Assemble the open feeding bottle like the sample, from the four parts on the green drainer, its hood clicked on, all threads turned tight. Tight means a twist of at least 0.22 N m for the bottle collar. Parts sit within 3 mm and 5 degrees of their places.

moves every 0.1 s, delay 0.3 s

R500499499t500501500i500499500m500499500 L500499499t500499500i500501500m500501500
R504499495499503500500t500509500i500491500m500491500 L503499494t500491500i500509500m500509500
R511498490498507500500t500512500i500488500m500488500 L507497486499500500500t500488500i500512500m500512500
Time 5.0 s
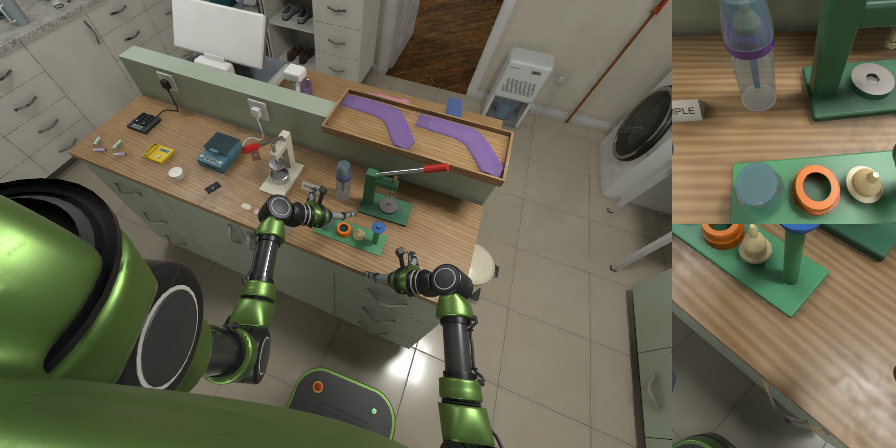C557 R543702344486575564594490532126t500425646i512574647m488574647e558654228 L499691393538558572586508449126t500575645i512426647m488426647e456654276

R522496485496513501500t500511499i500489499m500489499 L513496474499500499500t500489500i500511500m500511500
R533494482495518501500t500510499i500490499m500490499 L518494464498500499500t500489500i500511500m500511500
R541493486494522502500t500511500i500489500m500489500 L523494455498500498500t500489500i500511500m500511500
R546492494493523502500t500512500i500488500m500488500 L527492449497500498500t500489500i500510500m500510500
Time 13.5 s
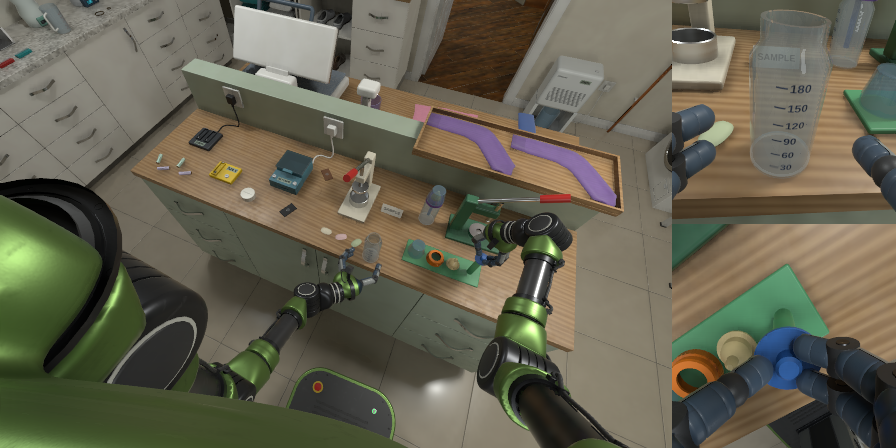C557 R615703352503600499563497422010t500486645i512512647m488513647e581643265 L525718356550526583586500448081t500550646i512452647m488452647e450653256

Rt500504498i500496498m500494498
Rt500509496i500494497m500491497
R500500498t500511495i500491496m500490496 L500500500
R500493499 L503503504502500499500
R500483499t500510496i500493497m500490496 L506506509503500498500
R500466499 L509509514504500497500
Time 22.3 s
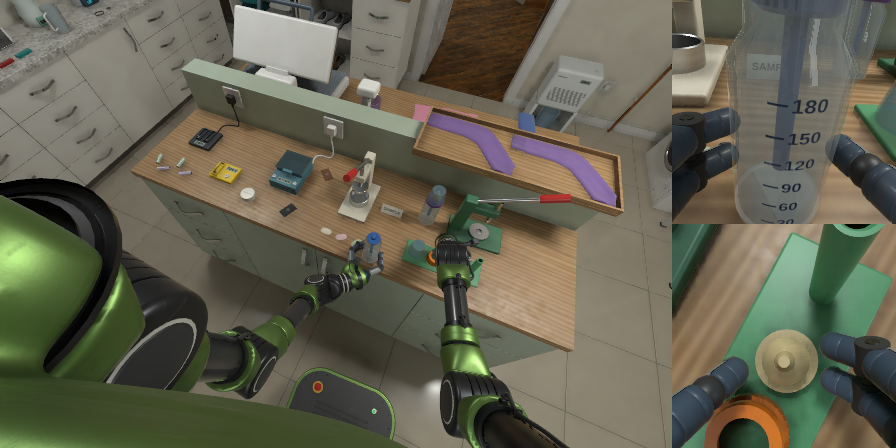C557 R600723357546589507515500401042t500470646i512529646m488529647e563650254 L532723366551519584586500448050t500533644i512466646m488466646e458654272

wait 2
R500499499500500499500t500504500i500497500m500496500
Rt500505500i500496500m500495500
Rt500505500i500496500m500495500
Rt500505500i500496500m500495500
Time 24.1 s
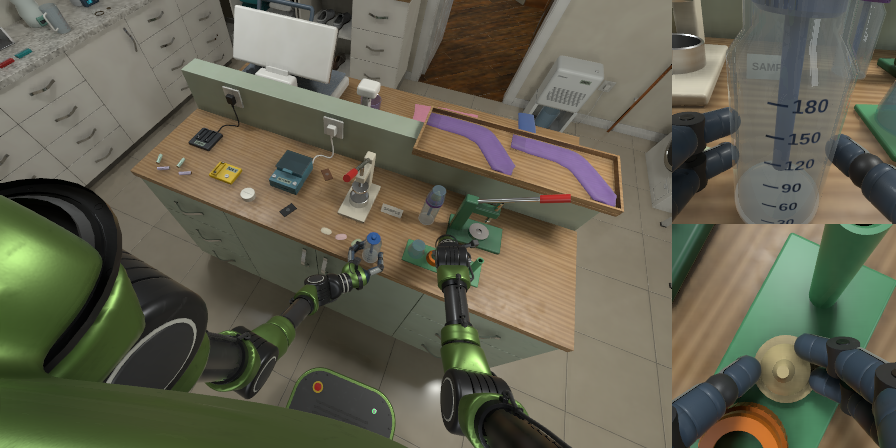C557 R601724358547588507515500401023t500478646i512514647m488522647e563650254 L532723366551519584586500448050t500533644i512466646m488466646e458654272

R499484499500499500500t500508497i500494498
R496472499500497500500m500491497
R491464499500493500500i500494498
R479463498500487500500
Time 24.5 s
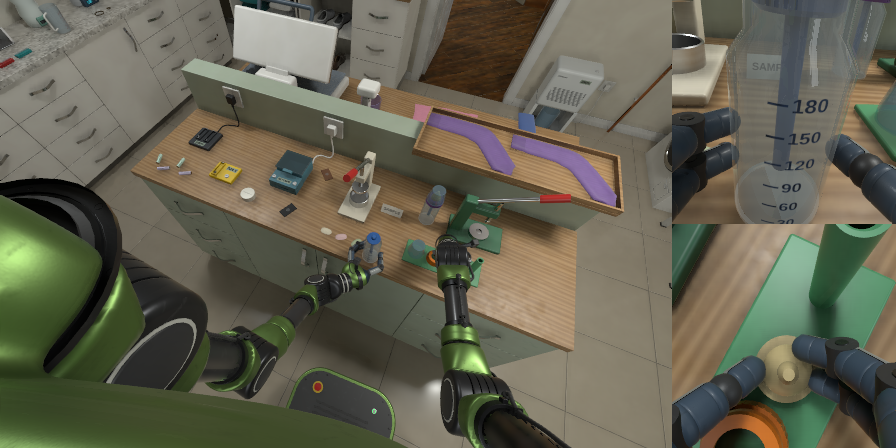C557 R601722357546588508516500401019t500481645i512513646m488521647e563650253 L532723366551519584586500448050t500533644i512466646m488466646e458654272

R467466498500482500500
R458471497500479500500t500508498i500493498
R454474498500478500500t500510497i500492497m500490497
R452477498500478500500t500511497i500492497
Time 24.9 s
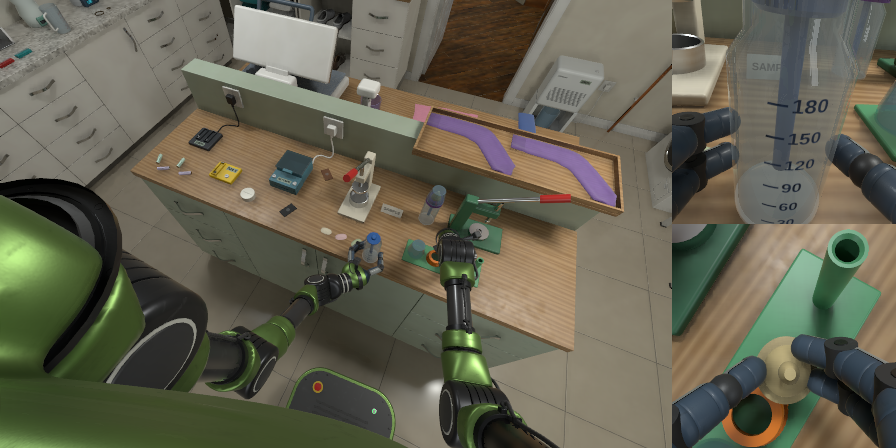C557 R595710357545588514529500404018t500481644i512513646m488520646e561652248 L532723366551519584586500448050t500533644i512466646m488466646e458654272

R451480497500478500500
R450481498500478501500t500510497i500493498m500489497
R449482497499477501500m500488496
R449482498499477500500
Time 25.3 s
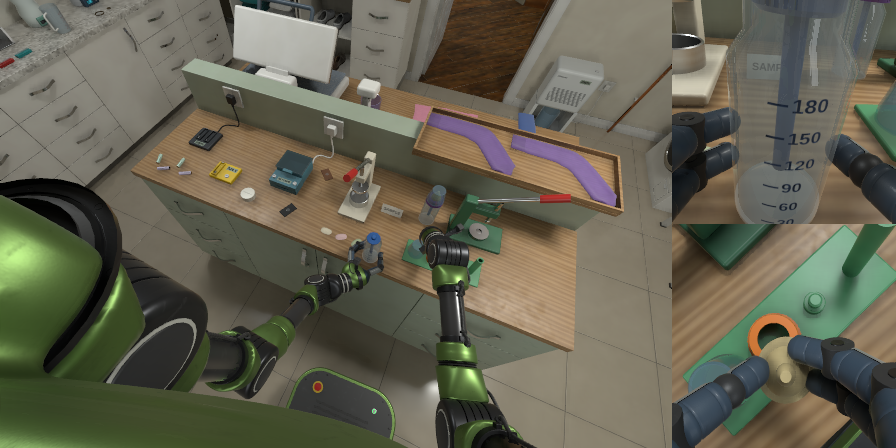C557 R578702357540588525553500415015t500483644i512511646m488519646e559653242 L532723366551519584586500448050t500533644i512466646m488466646e458654273

R449483498500477500500i500492497m500488496
R449484498500478501500
R449486497500478501500
R450486497499478501500
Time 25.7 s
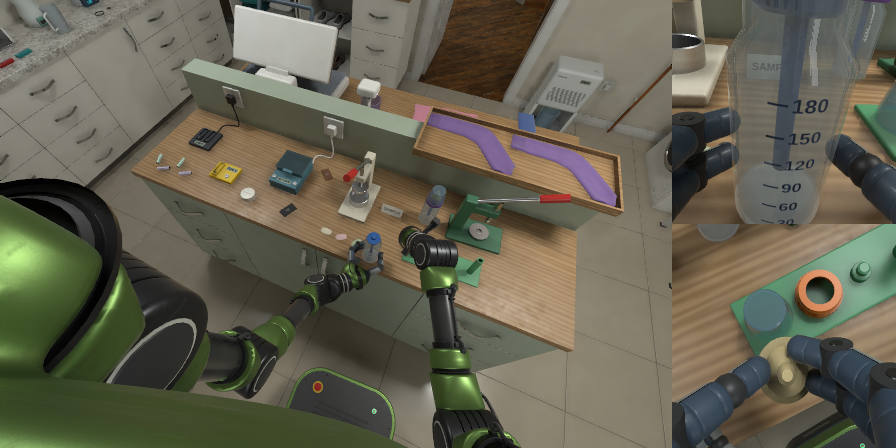C557 R560696357532588535574499432014t500484644i512510646m488519646e558653240 L532723366551519584586500448050t500533644i512466646m488466646e458654273

R452488498500479500500
R456490498500481500500
R461493498500483500500t500508497i500495498m500490497
R469496498499486501500t500506498i500496498m500492497
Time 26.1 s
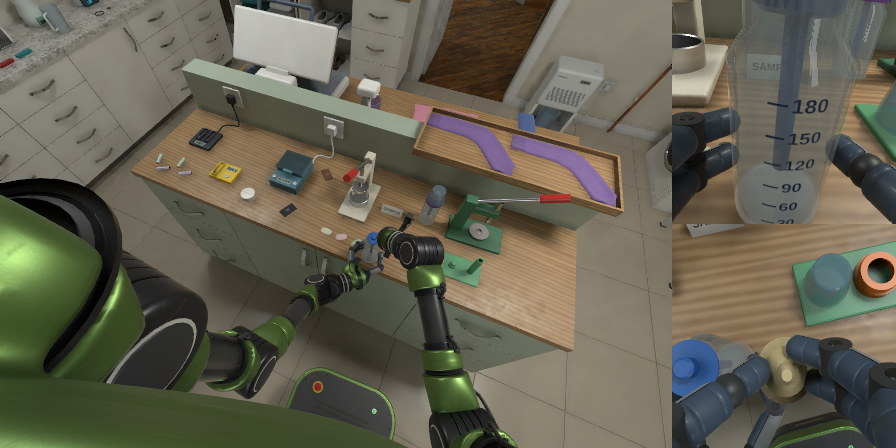C557 R543691357522588541589499454013t500484644i512510646m488518646e557653240 L532723366551519584586500448050t500533644i512466646m488466646e458654273

R477498499500490501500
R486500499500494501500
hold
hold
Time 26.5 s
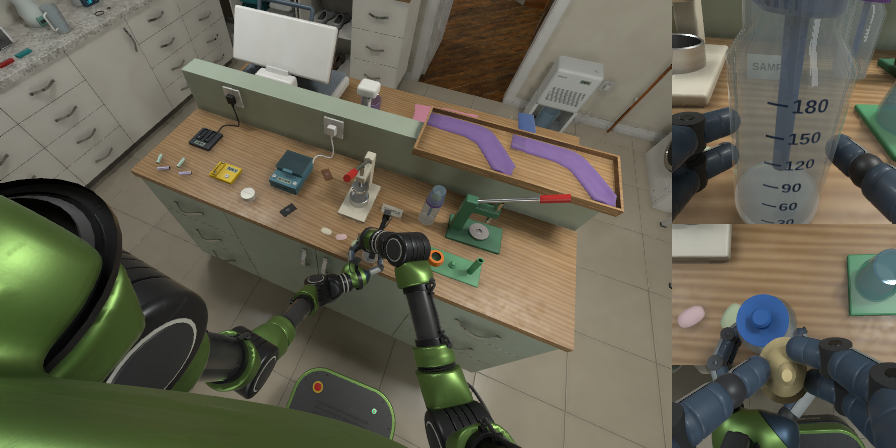C557 R531690357514588544596499470013t500483645i512510646m488518646e556653242 L532723366551519584586500448050t500533644i512466646m488466646e459654273

hold
hold
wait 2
R501499499
hold
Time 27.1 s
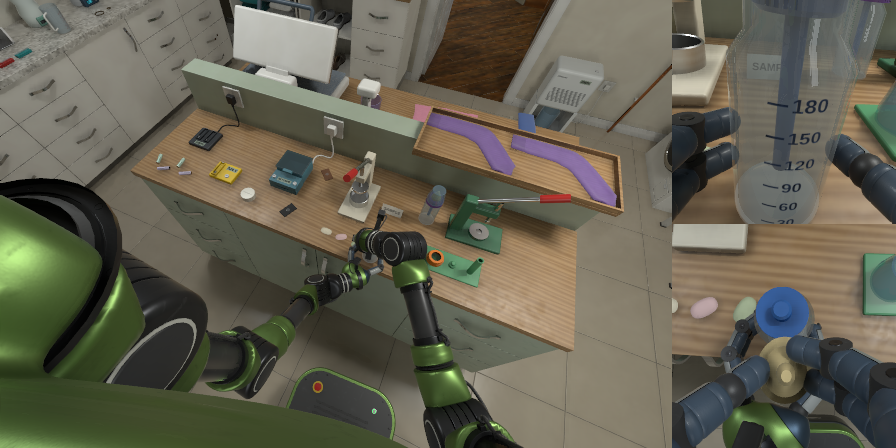C557 R529690357513588545596500473014t500483645i512510646m488518646e555653243 L532723366551519584586500448050t500533644i512466646m488466646e459654272

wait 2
R501500504499500499500
R503500511498500498500
R505500519498500497500
R506500523498500496500
R505504523498500496500
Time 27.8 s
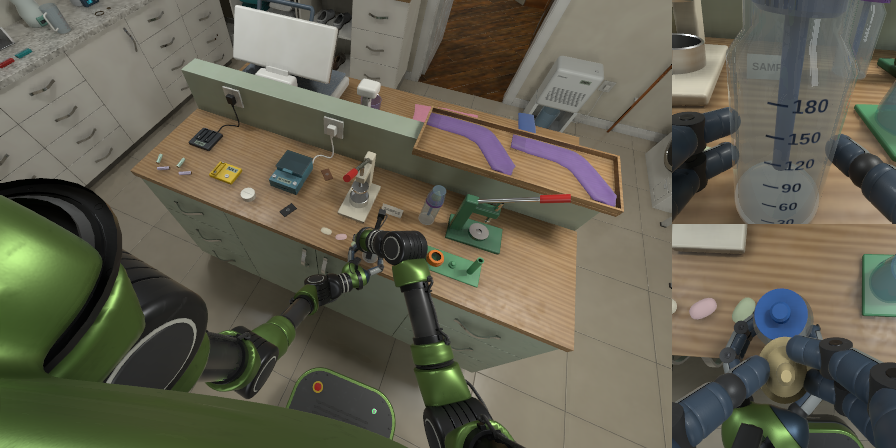C557 R530690358514589544596499473014t500483645i512510646m488518646e555652245 L532723367551519584586500448050t500533644i512466646m488466646e458654273

R504509519498500497500
R503514511
R502515504
R501513500
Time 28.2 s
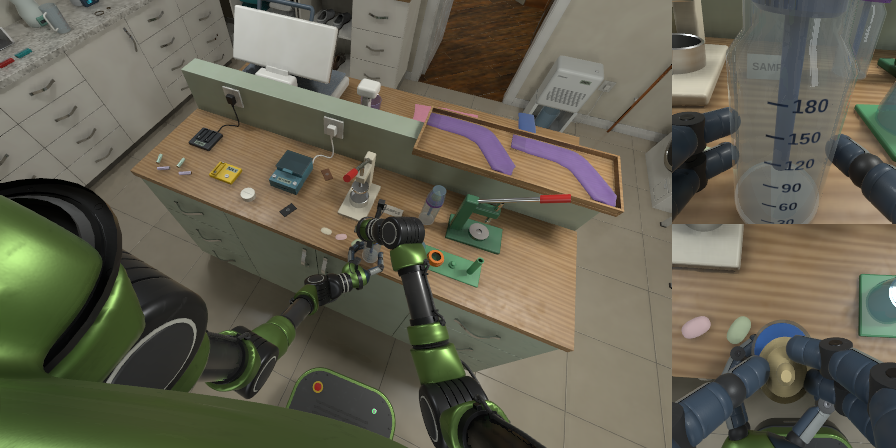C557 R532692366517589541596494473014t500483645i512510646m488518646e554650253 L532723366551519584586500448050t500533644i512466646m488466646e459654272

R500510499 Lt500468489m500531490
Rt500508498m500490497
Rt500506498i500496499m500491497
Rt500507497i500495498m500489496
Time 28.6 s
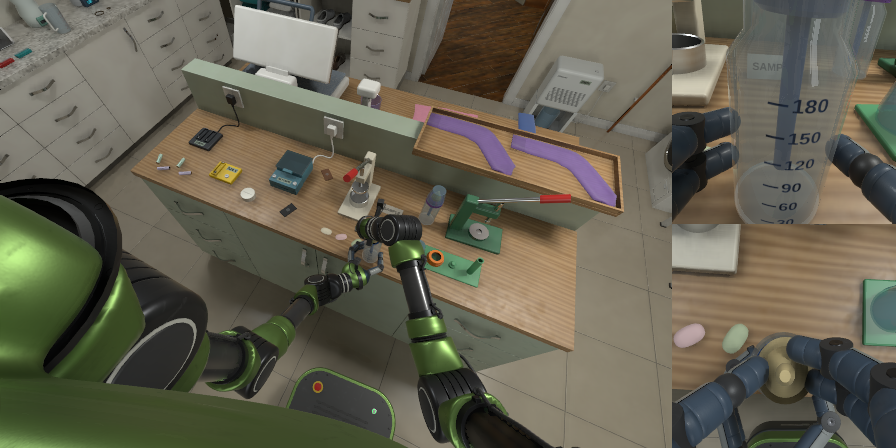C557 R532696368518589541596493473014t500483645i512511646m488519646e554650255 L532723366551519584586500448050t500533644i512466646m488466646e459654273

Rt500509497i500493498m500487496
Rt500510497i500492497m500486495
Rt500507498i500494498m500489497
Rt500502499i500498499m500496499
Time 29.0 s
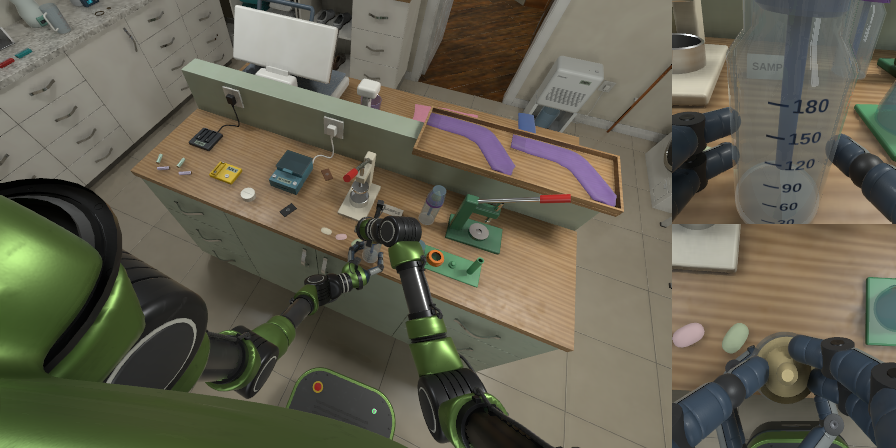C557 R532696368517589542596494473015t500483644i512511646m488520647e554650255 L532723367551519584586500448050t500534644i512467646m488466646e459654273

Rt500499500i500501500m500501500
Rt500498500i500502500m500502500
Rt500496501i500503500m500502500
Rt500495501i500504500m500503500
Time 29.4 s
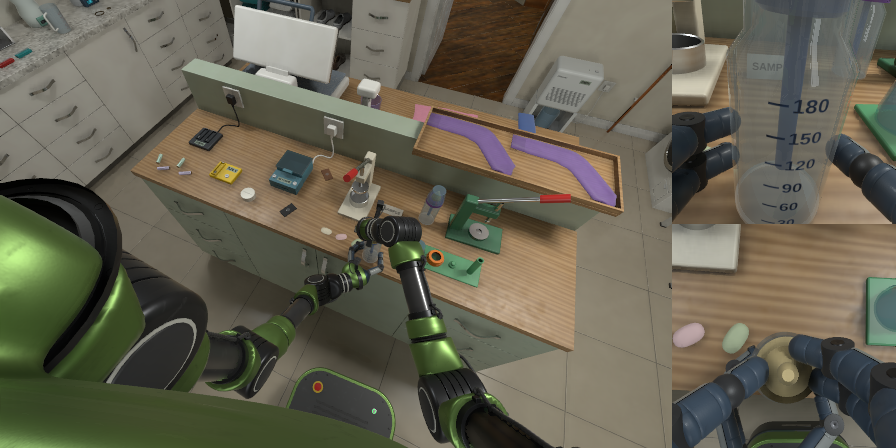C557 R532697368517589542596494473017t500483644i512512647m488522647e554650255 L532723367551519584586500448050t500534644i512467646m488466646e459654273

Rt500485501i500520500m500512499
Rt500474500i500530499m500519499
Rt500478500i500528499
Rt500489500i500514500m500509500
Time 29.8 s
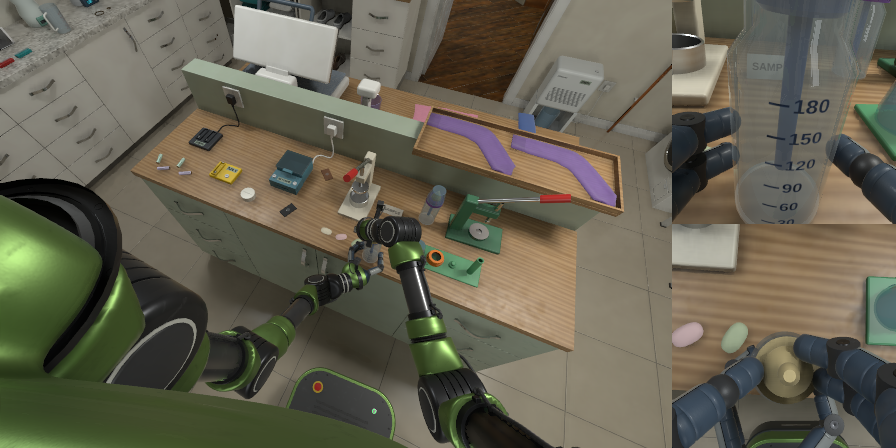C557 R532697368518589541596494473030t500476645i512519647m488527647e554650255 L532723366551519584586500448050t500534644i512467646m488466646e459654272

Rt500498500i500503500
hold
hold
hold
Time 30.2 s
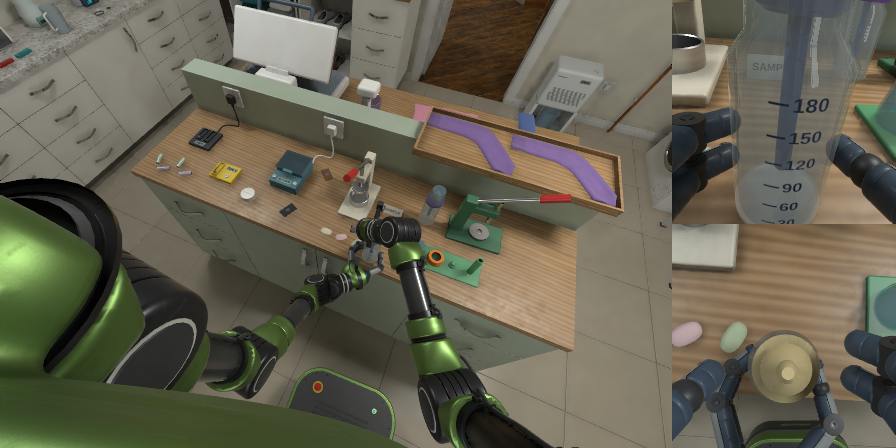C557 R532697368518589541596493473069t500456645i512542646m488542647e554650254 L532723366551519584586500448050t500534644i512467646m488466646e458654272

R500497499
R500489499499501500500
R502480499498503500500
R508471499496509501500
R517467499494515502500
R530474500493520502500
R540486499492521503500
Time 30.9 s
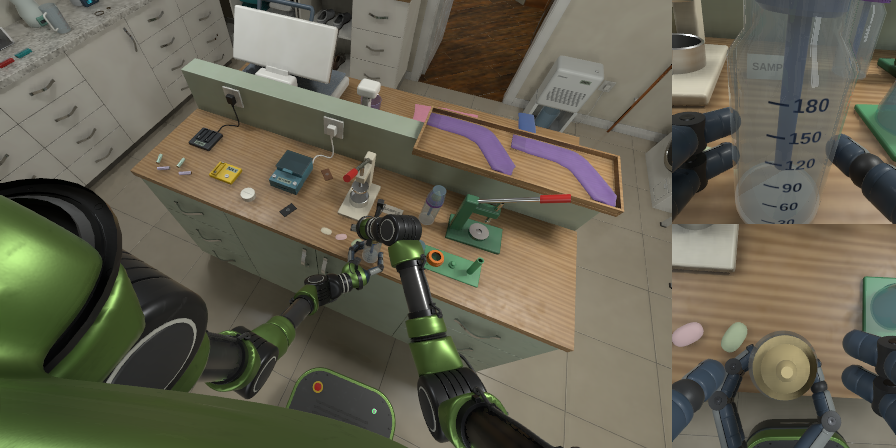C557 R532693368519590539595493471069t500456645i512542646m488542647e553649256 L532723366551519584586500448050t500534644i512467646m488466646e458654272

R547499499492522503500
R548508499492522504500
R548514499492522504500
R547517499493522505500
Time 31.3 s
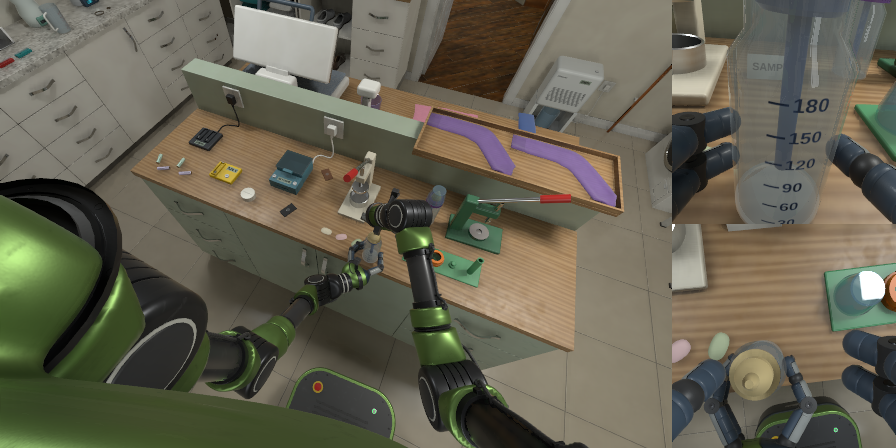C557 R543686367523594527587493451069t500456645i512542646m488542647e555648260 L532723366551519584586500448050t500534644i512467646m488466646e459654272

R545520499493521505500
R544522498493521506500
R543524498494521506500
R543526498495522507500
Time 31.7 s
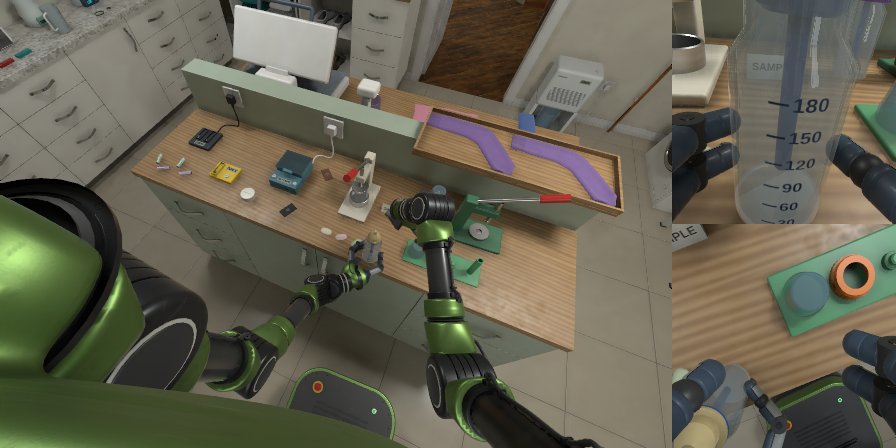C557 R560691367523597512571492430069t500456645i512542646m488542647e559647263 L532723366551519584586500448050t500534644i512467646m488466646e458654272

R541529498495522507500
R539530498495521507500
R533531497496520507500
R527531497497518506500
